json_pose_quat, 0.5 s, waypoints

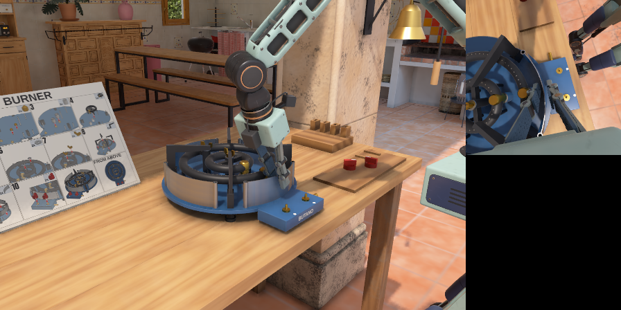R 390 251 90, 4 -41 -91, -99 -15 2, 18. Base. Camera -223 879 462, 73 -59 -34, -63 -78 0
{"arm": {"position": [0.390, 0.251, 0.090], "rotation": [0.143, 0.742, -0.637, 0.151], "gripper": 0.018}, "base": [0.000, 0.000, 0.000]}

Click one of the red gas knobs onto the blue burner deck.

{"arm": {"position": [0.394, 0.218, 0.145], "rotation": [0.138, 0.717, -0.671, 0.134], "gripper": 0.026}}
